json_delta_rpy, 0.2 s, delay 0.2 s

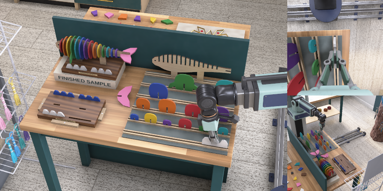R 467 118 50, -20 0 -98, -1 100 0, 5. Base. Camera 412 1236 1384, 20 -68 -70, -97 -25 -4

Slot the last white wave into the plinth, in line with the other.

{"arm": {"position": {"x": 44.7, "y": -0.5, "z": 3.9}, "rotation": {"roll": 0.3, "pitch": -0.5, "yaw": 0.0}, "grip": 0.00}}
